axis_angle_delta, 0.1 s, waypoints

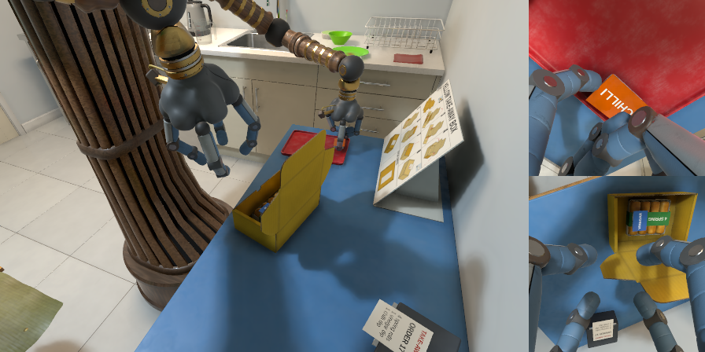R 533 -324 1099, 7 25 -97, 86 47 18, 65, tips 0 -42 179, 42 0 179, 0 42 179, -42 0 179. L 678 282 806, 0 0 -100, -99 -12 0, 0, tips 0 -34 115, 36 0 182, 0 7 139, -35 0 182. Base. Camera 802 -721 1408, -33 71 -62, 92 39 -3

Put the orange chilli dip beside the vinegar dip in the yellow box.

right position: 0.0 0.0 0.0; gripper: 6.5; thumb: 0.0 0.0 0.0; index: 0.0 0.0 0.0; middle: 0.0 0.0 0.0; ring: 0.1 0.0 0.0
left position: 0.1 0.1 6.3; rotation: -0.46 0.03 -0.89 0.5; thumb: 0.0 0.0 0.7; index: -0.4 0.0 -0.1; middle: 0.0 0.4 -0.5; ring: 0.5 -0.1 -0.1
base: 0.0 0.0 0.0
